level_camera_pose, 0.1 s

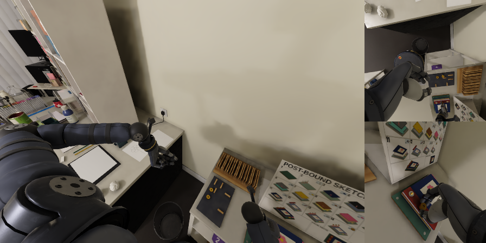R 368 747 119, 1 100 0, 97 -1 -26, 15, tips 13 30 124, 24 60 125, 6 60 125, -10 43 56, -22 42 51. L -42 504 324, 87 49 -10, 48 -87 -6, 17, tips 15 -31 125, 24 -62 126, 6 -63 125, -10 -40 66, -21 -39 60. Base. Camera 809, 0 64 77, 100 0 0
R592687280501600500597499474015t500500500i500500500m500500500r500500500l500500500 L489626331587549490548413494017t500500500i500500500m500500500r500500500l500500500 B500500500

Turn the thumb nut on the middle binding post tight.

R592687280500600500600500497019t500498500i500503500m500503500r500500499l501499500 L490626331587549490548413494016t501499499
